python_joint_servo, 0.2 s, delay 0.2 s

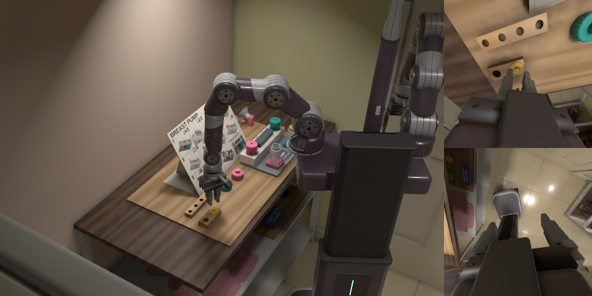R joints 3 14 1 147 0 18 -3, 287 -198 1141, 0 0 -100, 0 -100 0, 94. L joints 91 48 27 102 2 3 -59, 55 520 935, 0 0 -100, 56 -83 0, 23. Torso joints 889. Base. Camera -1429 407 2250, 81 4 -58, 5 -100 0
right.servo_j([0.049, 0.247, 0.014, 2.573, 0.006, 0.309, -0.055])
right.gripper.move(0.094)
left.servo_j([1.585, 0.830, 0.476, 1.777, 0.031, 0.060, -1.022])
left.gripper.move(0.023)
torso.move(0.889)
base.move(0.000, 0.000, 0.000)

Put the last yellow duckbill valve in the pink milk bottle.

right.servo_j([0.048, 0.247, 0.014, 2.574, 0.003, 0.308, -0.051])
left.servo_j([1.606, 0.850, 0.484, 1.750, -0.009, 0.052, -0.999])
